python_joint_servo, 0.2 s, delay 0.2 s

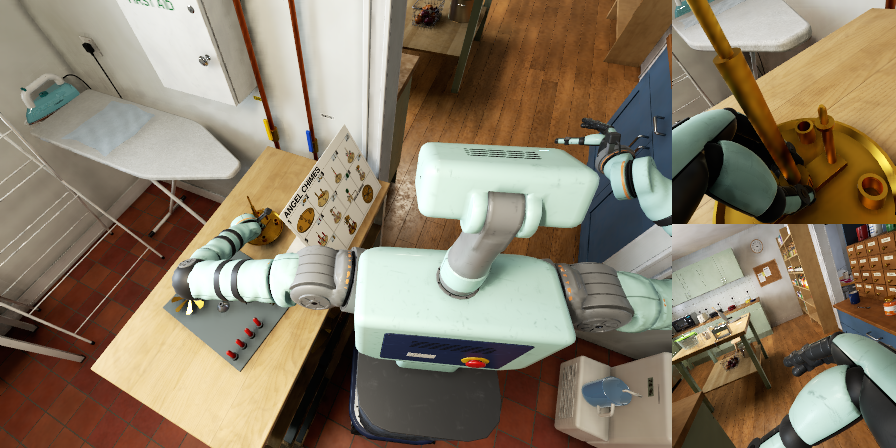R joints -3 85 21 138 -156 64 -64, 436 -323 1301, 71 60 -37, 65 -76 3, 81, tips 13 -10 103, 18 89 104, 3 90 105. L joints -5 77 -28 93 37 -37 120, 381 551 890, 33 -28 -90, -51 -85 8, 16, tips 15 -23 104, 21 -51 106, 4 -53 105. Torso joints 374. Base. Camera -234 143 1871, 54 11 -83, 11 -99 -6
right.servo_j([-0.056, 1.483, 0.359, 2.413, -2.731, 1.124, -1.111])
right.gripper.move(0.081)
right.move_thumb(0.013, -0.010, 0.103)
right.move_index(0.018, 0.089, 0.104)
right.move_middle(0.003, 0.090, 0.105)
left.servo_j([-0.085, 1.344, -0.487, 1.618, 0.654, -0.647, 2.099])
left.gripper.move(0.016)
left.move_thumb(0.015, -0.023, 0.104)
left.move_index(0.021, -0.051, 0.106)
left.move_middle(0.004, -0.053, 0.105)
torso.move(0.374)
base.move(0.000, 0.000, 0.000)

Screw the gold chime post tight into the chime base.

right.servo_j([-0.057, 1.483, 0.360, 2.414, -2.731, 1.124, -1.111])
left.servo_j([-0.082, 1.353, -0.500, 1.610, 0.658, -0.610, 2.064])
left.gripper.move(0.001)
left.move_thumb(0.014, -0.033, 0.101)
left.move_index(0.019, -0.045, 0.104)
left.move_middle(0.005, -0.048, 0.102)
